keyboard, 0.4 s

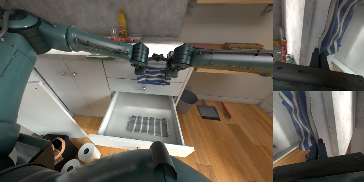R 170 247 456, 10 61 78, 9 -79 61, 4. L 29 247 478, 10 61 79, -8 79 -60, 3. Base. Head 12 42. Camera 1141, 0 67 74, 100 0 0

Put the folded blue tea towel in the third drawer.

R> d18 f50 s1 x1 L> d19 f49 k1
